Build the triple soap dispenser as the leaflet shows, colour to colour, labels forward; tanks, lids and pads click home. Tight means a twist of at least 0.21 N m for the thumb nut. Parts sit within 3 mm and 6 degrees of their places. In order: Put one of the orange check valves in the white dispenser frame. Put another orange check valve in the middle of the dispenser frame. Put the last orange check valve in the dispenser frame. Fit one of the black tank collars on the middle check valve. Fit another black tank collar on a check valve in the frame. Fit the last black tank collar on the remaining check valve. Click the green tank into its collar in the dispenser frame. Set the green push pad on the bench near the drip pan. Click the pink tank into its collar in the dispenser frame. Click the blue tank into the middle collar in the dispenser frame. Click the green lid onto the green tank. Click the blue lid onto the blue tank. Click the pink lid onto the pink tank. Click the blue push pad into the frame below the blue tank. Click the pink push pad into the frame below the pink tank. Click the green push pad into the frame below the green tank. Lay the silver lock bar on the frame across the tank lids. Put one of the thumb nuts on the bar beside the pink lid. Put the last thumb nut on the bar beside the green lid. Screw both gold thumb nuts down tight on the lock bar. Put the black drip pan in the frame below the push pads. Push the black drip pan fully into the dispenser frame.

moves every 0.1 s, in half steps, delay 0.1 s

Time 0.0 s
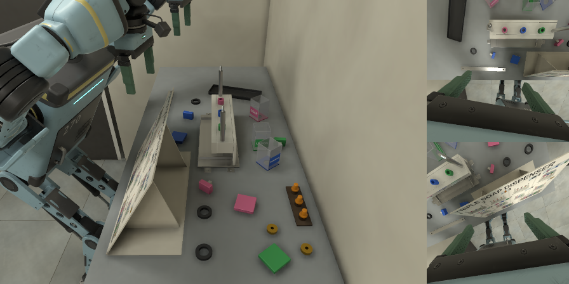C537 R455584423500600501477500403110e413556365 L473578512500600501478501403110e444559573

hold
R500492500e520518498 L500494500
R498476502e544536500 L498478500e496480500
R498462500500500498500e538516505 L498462500500500498500e494466497
R500456500e512482505 L498454500e494460497
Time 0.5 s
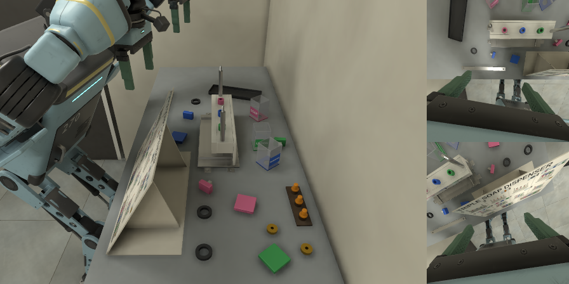C537 R454580424500600501478501403110e418560365 L473574512500600501478501403110e443557573

R498456500e499462506 L498456500e496458498
R500472500500500502500e496466502 L500470500500500502500e498464502
R504492500 L504492500
L506504501
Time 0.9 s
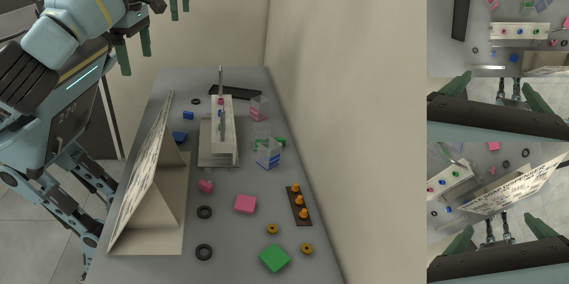C537 R454572424500600501477501403110e419554366 L473566512500600500478500403110e442548573

R502502498
hold
hold
hold
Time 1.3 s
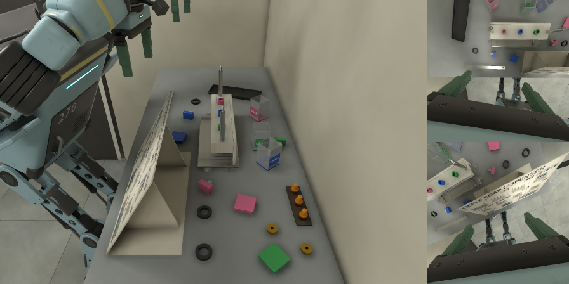C537 R455573423500600501477500403110e419554365 L473567512500600501478501403110e442548573

B505497504
B516491510
B528484518
B538479524
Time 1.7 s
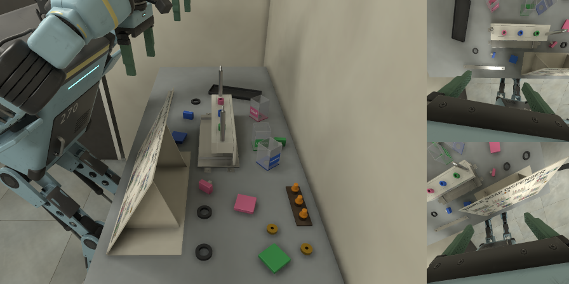C537 R458572423500600500480500402110e423554364 L475566512500600500480500402110e443548572

B546475529
B551473533
B553472535
B552472534
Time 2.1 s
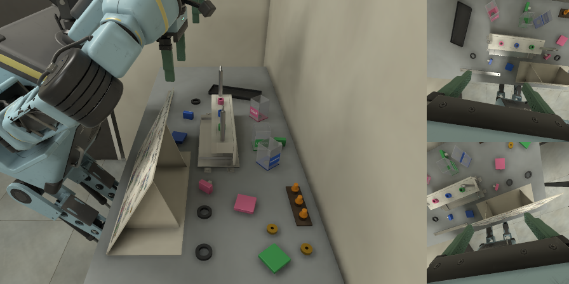C537 R482573416500600500489500401110e449554356 L490566507500600501489501401110e451548565

B548474531
B541478526
B532483521
B521488514
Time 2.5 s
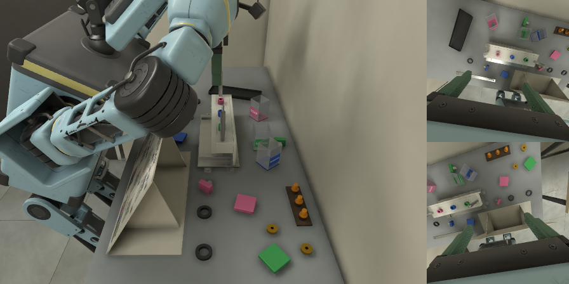C537 R505573412499600501498501400110e478554349 L505567503500600501498501400110e461548557

B509494506
hold
hold
hold
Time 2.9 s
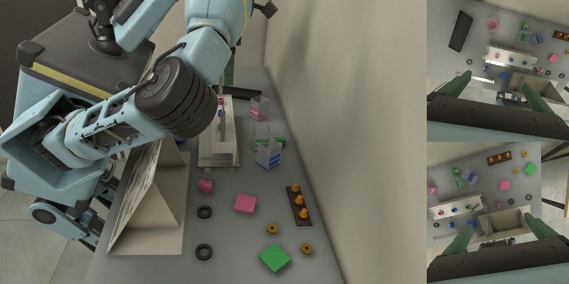C537 R509573412499600501499501400110e486554348 L507567503500600501500501400110e464548555

hold
hold
hold
hold
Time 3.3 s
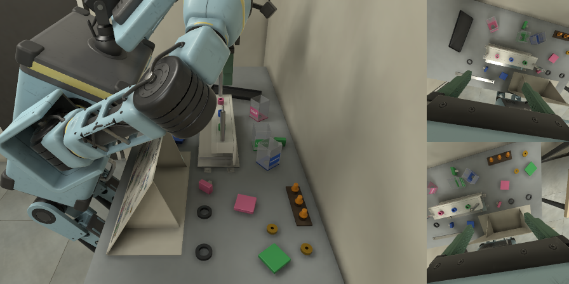C537 R508573412500600500499500400110e486554348 L507567503500600501500501400110e463548556

hold
hold
L509502484501504498500
L521506467499506496500
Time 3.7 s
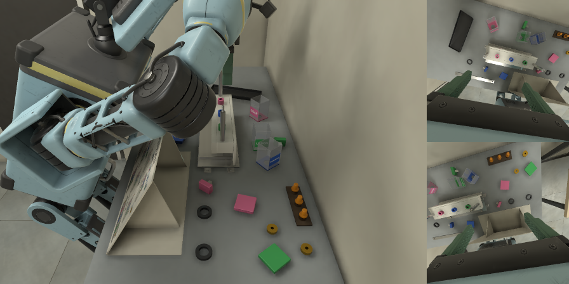C537 R508573413500600500499500400110e486554348 L507567503500600501499501400110e463548556

L531524449500510494500
L539542437500514494500
L544554430501516492500
L544558428499516491500e536506466
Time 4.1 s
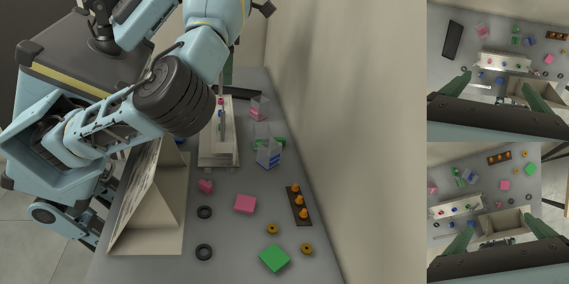C537 R508573412500600500499500400110e486554348 L514573491504600500491501400110e469548550

L544558430497516491500
L544560430497516489460
L544562430499516491460
L544562430499516491460
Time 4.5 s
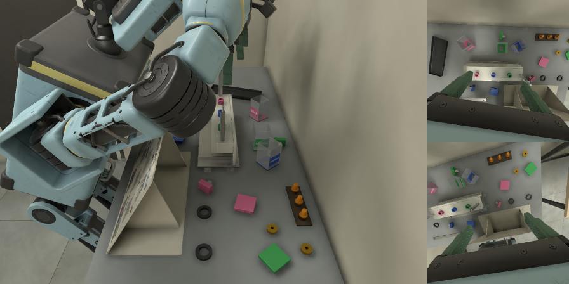C537 R508573413500600500499500400110e486554348 L524587475511599498478501402097e478551542

L544562430497516491460e535518457
L542560429497516491460
L542560429497514491472
L544562430497514491500
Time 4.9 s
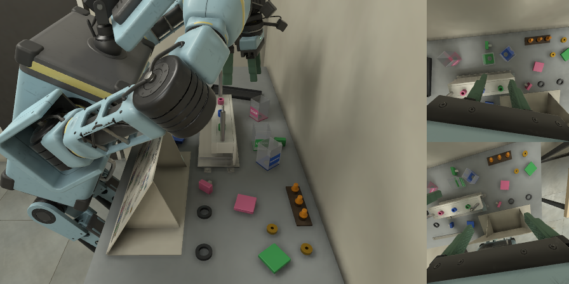C537 R508573413500600500499500400110e486554348 L533600459517598495466501406040e487555532

L544562430495516490500
L544560430495516490500e527528448
L543560432497516491500
L542562429496516492500
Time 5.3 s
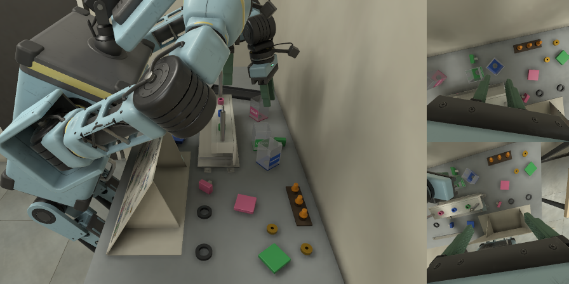C537 R508573413500600500499500400110e486554348 L543614444522597489455500411033e494562520

L542562429494516492500
L541562431494516492500
L541564433494516492500
L541568433495516490500e513548439
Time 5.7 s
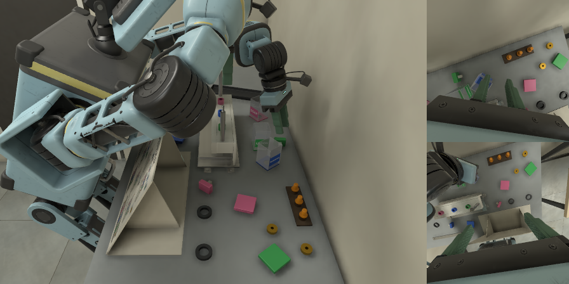C537 R508573413500600500499500400110e486554348 L551628428526595483444500417033e500572507

L539570437495516490500e508550442
L536572440494516492500e506556441
L531576449494514494500e501556450
L526574460494514494500
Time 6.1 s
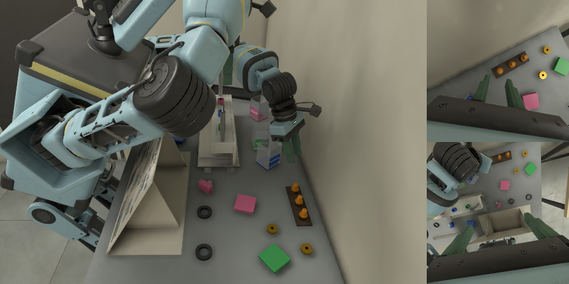C537 R508573412500600500499500400110e486554348 L559644414528593475434500425033e502584493

L516560476496510494500
L508544488497506495500
L503520497
hold
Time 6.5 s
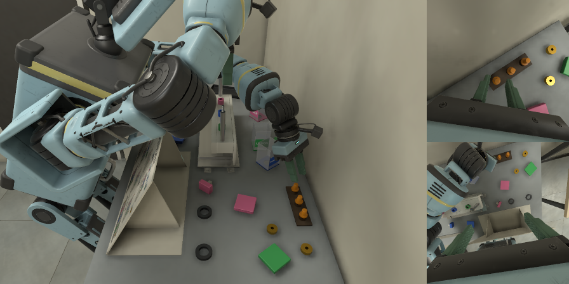C537 R508573413500600500499500400110e486554348 L562656408530591470429500429033e502594487

L501500503500500500500
hold
L500500500
L500502500
L498512499
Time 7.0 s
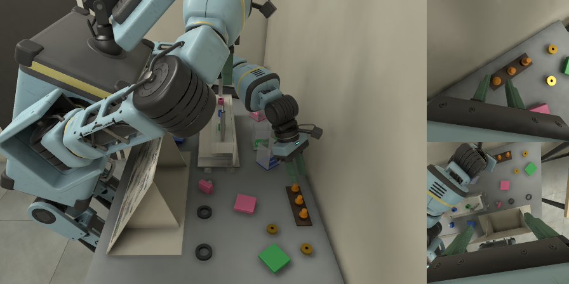C537 R508573413500600500499500400110e486554348 L562656409530591470429500429033e502594487

L497526497499500502500
L497534497
L501532498
L500528500
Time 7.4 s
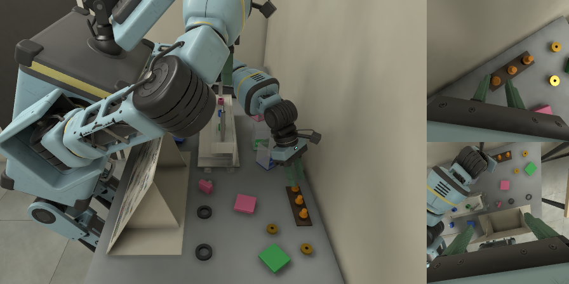C537 R508573413500600500499500400110e486554348 L562661408529591470429499430033e501597487

L500522500
L500512500
hold
L500500500
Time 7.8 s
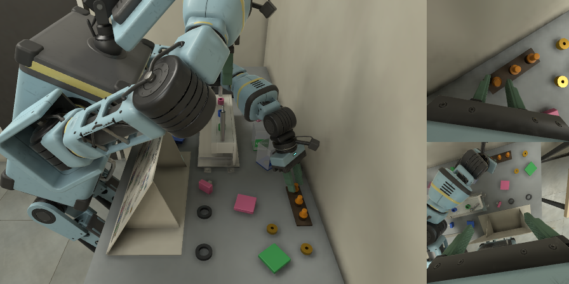C537 R508573413500600500499500400110e486554348 L562666408529591470429499429033e501600486

L500500500500500500473
hold
hold
L500500500
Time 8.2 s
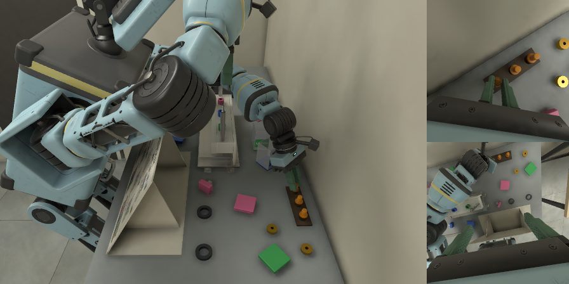C537 R508573413500600500499500400110e486554348 L562666408529591470429499429013e501600486

hold
hold
R515506492501498498500e494496494 L500484500
R531514483500494494500e487494483 L499464504500498500500e503472509
R546534475501490490500e485496474 L498446520500488500500e506454527
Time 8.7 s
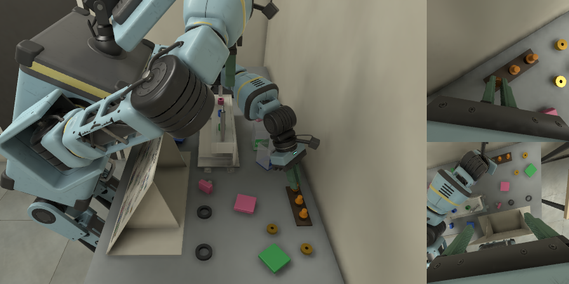C537 R510573412500600501500501400110e485553347 L562664408529591470429499429012e501600486

R556554470500488487500e492514466 L497434541500476500500e505444544
R563564468501486485500e503534465 L493432561499468502500e502440559
R565570468502486486460e507544465 L491430575499464502500e499434567
R565572468502486486460e507546466 L490430583502464501500
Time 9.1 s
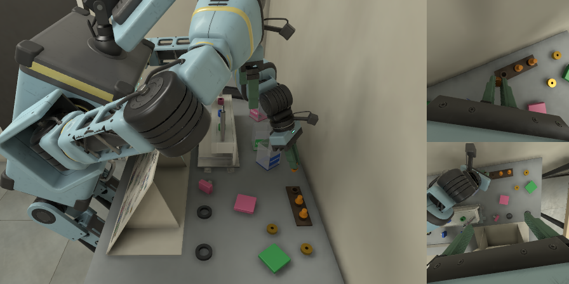C537 R523586405510599502510501401109e484556341 L561649419534591476444499417012e502588495

R563572468502486486460e504546468 L488430582502462501500
R561572467502486486460 L486434584500462500500
R560572469502486486461 L484436587500462500500
R560572471502486486500 L477442589499462502500
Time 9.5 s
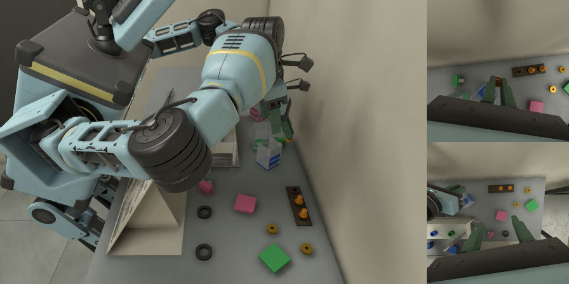C537 R537602397520598505521501402051e485567333 L558634437540591487470500405012e500574510

R560574471503486484500 L470448591499462502500e473456563
R557576472505486485500 L462458591502462501500e467456563
R553578473504486487500 L452468590502462501500e464462564
R550582474504486487500 L444478589499462502500e462468565
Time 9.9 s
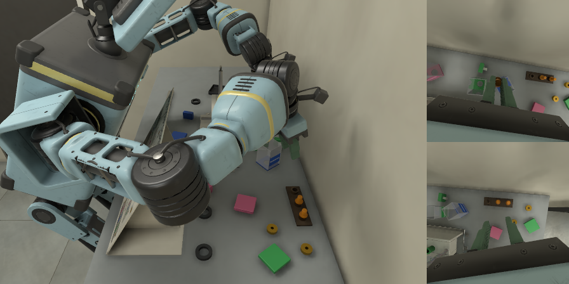C537 R550619391530595510532500405034e485578328 L551624457542591499499500400012e494565525

R549582478505486485500 L438486589499462502500
R542586480506488487500 L432500585501464503500
R535588484506486487500 L427506582502464501500
R527586488506486487500e492542487 L422514578501462503500
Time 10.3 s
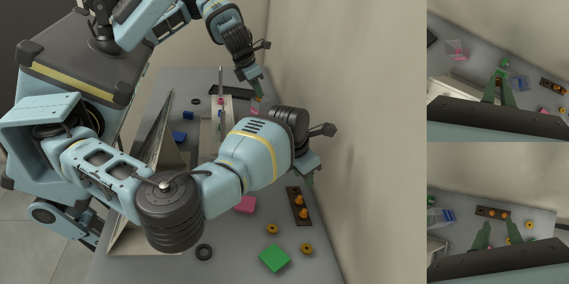C537 R560638386537591518542500409034e484589324 L537621477541591511526500404012e485559539

R519580494506488487500e491536489 L422518573501462503500
R511562497505492491500 L422522573499462502500e468520555
R505544497504494495500 L422524573499462502500e469532557
R502522501 L427530569502464501500e469524549
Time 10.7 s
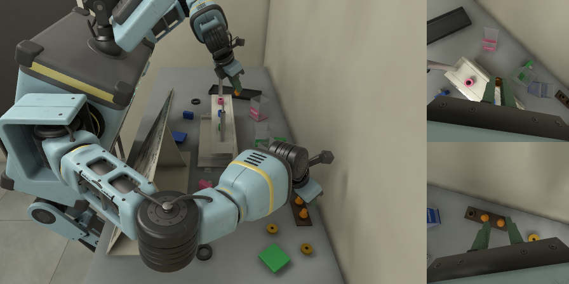C537 R564654385542587524549500413034e482598322 L519625493536591522553499415012e477561552

L437534559502468501500e473520538
L456536538501476503500e486518525
L479532519499486502500e497514510
L494518506
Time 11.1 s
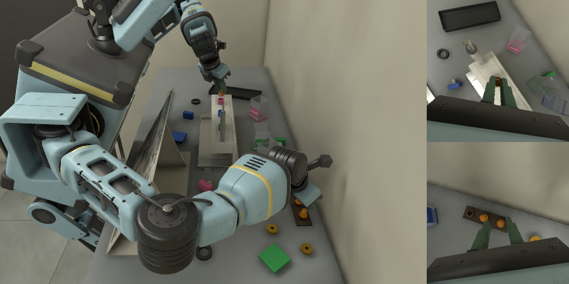C537 R564656385543587525550500413034e482599321 L508632504530591529569500428012e472566561

hold
hold
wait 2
L498506499
L496510501
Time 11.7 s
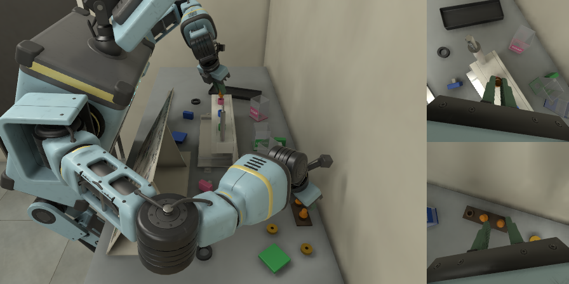C537 R564656385543587525550500413034e482599321 L507633505530591529570500429012e472567561

hold
hold
L500504500
L500512500
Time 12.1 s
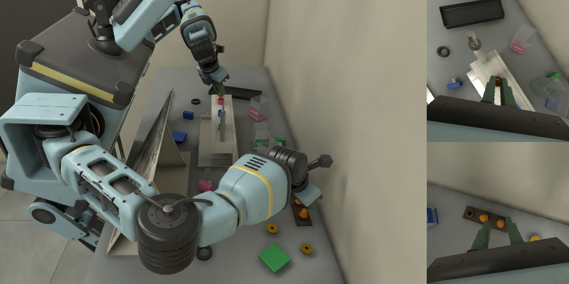C537 R564656385543587525550500413034e482599321 L507635505530591529570500429012e472567561

L500522500
L500528500
L500534500
L500540500499500502500
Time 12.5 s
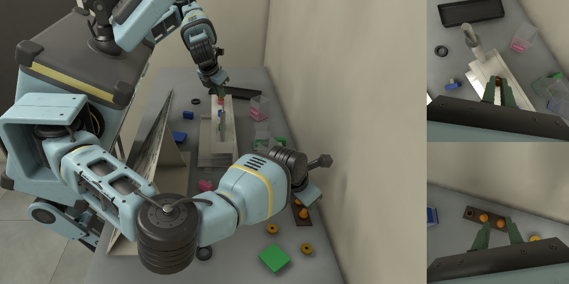C537 R564655385543587525550500413034e482599321 L507638505531590530570500429012e473569561

L500534500
hold
hold
R504514499498500499500 L500524500497500503500
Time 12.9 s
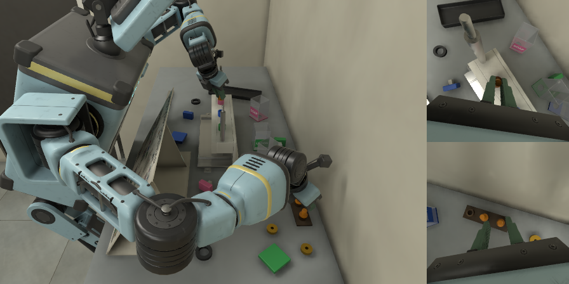C537 R563655385543587525550500413034e482599321 L507639505532590531571500429012e474570561

R506528500 L500516500499500502500
R506536500 L500508500
R504534499501500498500 L501502498500500500514
R501530498
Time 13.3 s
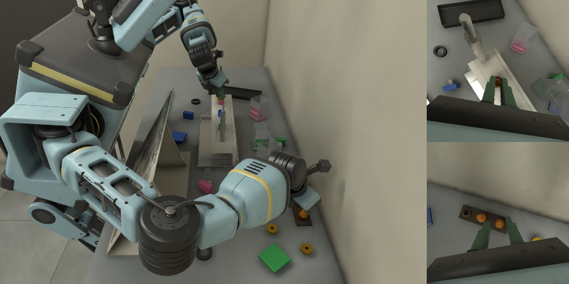C537 R564661385543587524550500413034e482601322 L507639505532589531571500429012e474570560

R500520500 L500500500
R498512499
hold
hold
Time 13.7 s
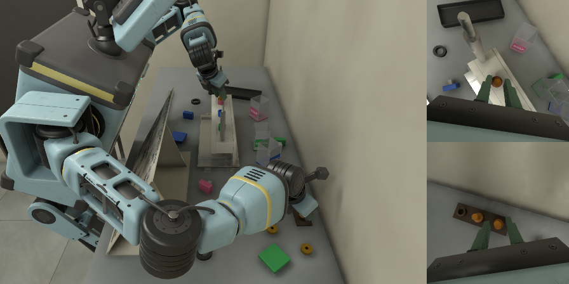C537 R564666384544587524550499413034e482604322 L507639504532589532571500429026e474570560

R500500500500500500473
hold
hold
hold
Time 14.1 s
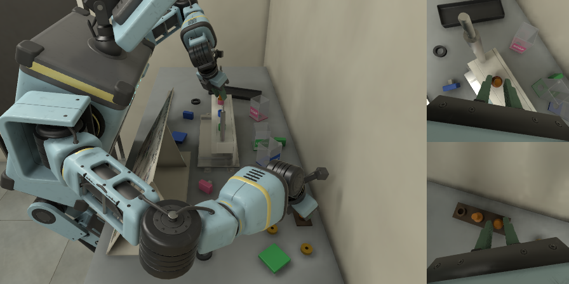C537 R564666384544587524550499413017e482604322 L507639504532589531571500429026e474569560

R502502501
hold
hold
L500498500
L500496500e499492497
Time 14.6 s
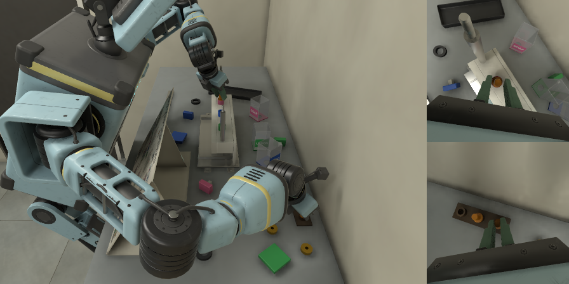C537 R564666384544587524550499413012e482604322 L507639504532589531571500429026e474569560

L500488500e494484498
L500480500e494490500
L500478500e493492502
L502480501
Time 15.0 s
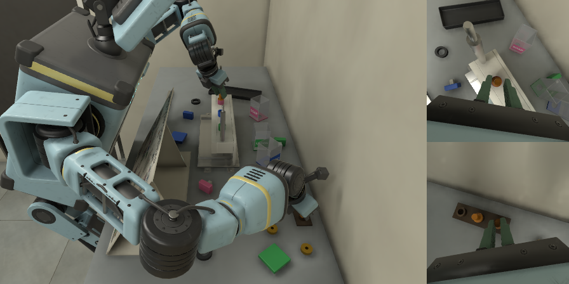C537 R564666384544586524550499413012e482604322 L507636504532589532571500429026e473567560

L502488501
L500496500
hold
hold
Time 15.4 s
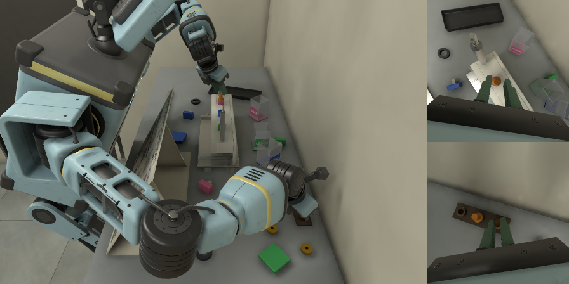C537 R564666384544586524550499413012e482604322 L507633505532589532571500429026e472566561

R500484500 L500480500
R498462499 L501458503
R497436501500496500500 L508432509
R496420507500492500500 L515416518
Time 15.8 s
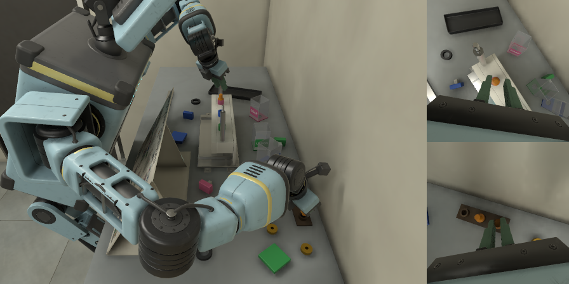C537 R564660384544587525550499414012e482602322 L507627505532589532571500429026e471565561

R493406515500490500500 L529416535
R488400524500488500500 L544432552e475512526
R482402536499488502500 L557458565e481524525
R474410548499488502500 L560482568e482520522
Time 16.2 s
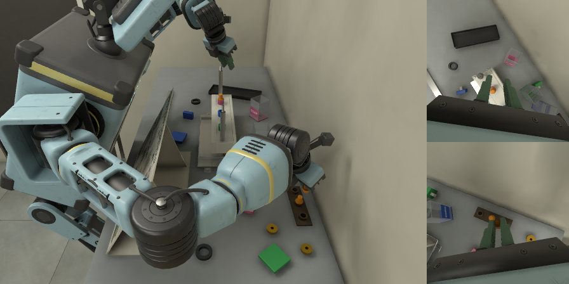C537 R562639388542586528557499418012e482594321 L515610514532589531570500429026e464563565

R466420560500488500500 L549492558
R461432569500490500500e512462521 L532494538
R455446580500490500500e518466529 L515498518
R451458587500488500500e521470534
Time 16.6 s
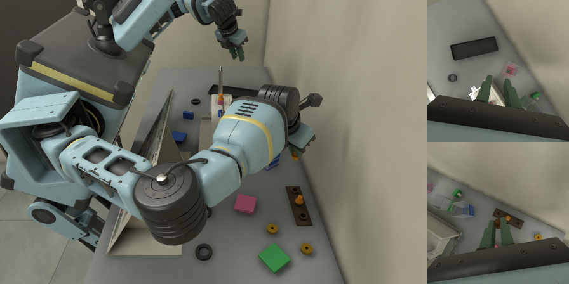C537 R554622402539587531564499423012e484586325 L524608524532589531571500429026e461566569

R450472591502488501500e524478537
R450478591502488501500e522480541
R447488592500488500500e524480548
R446492594500490500500
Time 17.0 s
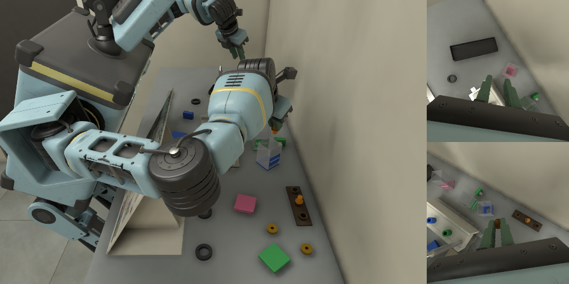C537 R543616423536586535571500429012e489580334 L525609524532589532571500429026e461567569

R444498595500488500500
R446502594500488500500
R447512592502488501500
R445518592502488501500
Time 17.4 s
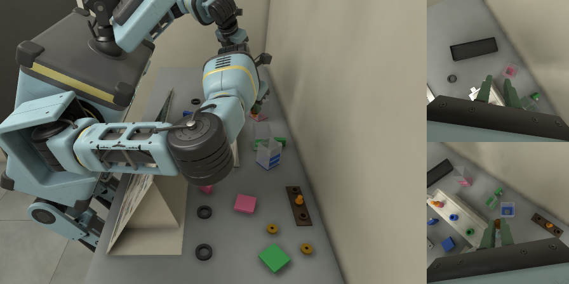C537 R531616444533587538576499435012e495577347 L525608524532589532571500429026e461567569

R448522590500490500500
R448526590500490500500e517498577
R448530590500488500500e513498578
R448534588502488501500
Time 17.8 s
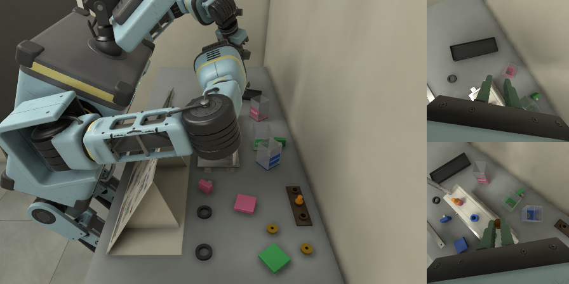C537 R519621464529587541581500442012e500577363 L525608524532589532571500429026e461567569

R453538581502488501500
R460540571501490498500
R473540544501494498500
R487534521502496501500
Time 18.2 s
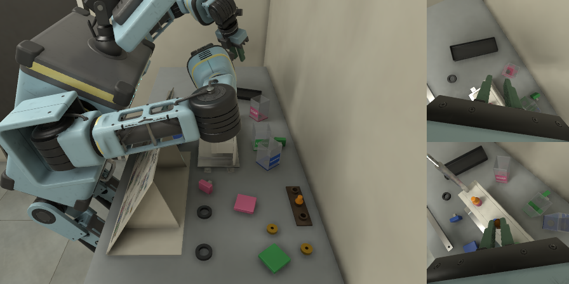C537 R509630481526586543586499449012e501579380 L525608524532589532571500429026e461567569

R496520507
hold
hold
hold
hold
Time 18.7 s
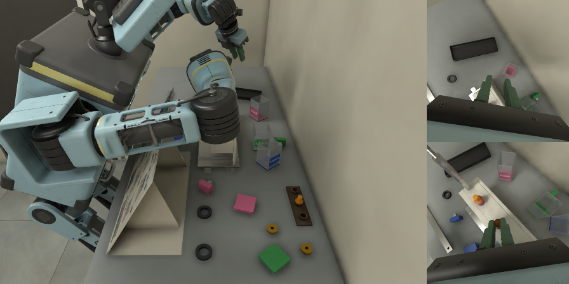C537 R508633483525586544587500450012e502582382 L525608524532589532571500429026e461567569

R501502498498500499500
R501504496
R501504498
R501504498
R500508500
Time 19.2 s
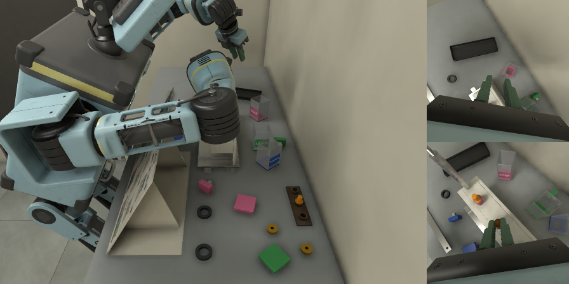C537 R508634482526586543587499450012e502582382 L525608524532589532571500429026e461567569

R500512500
R500520500
R500528500497500501500
R500534500
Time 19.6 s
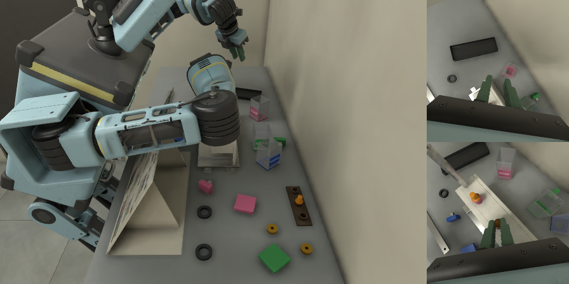C537 R508636482526586544587499450012e502584382 L525608524532589532571500429026e461567569

R500544500
R502538501
hold
hold
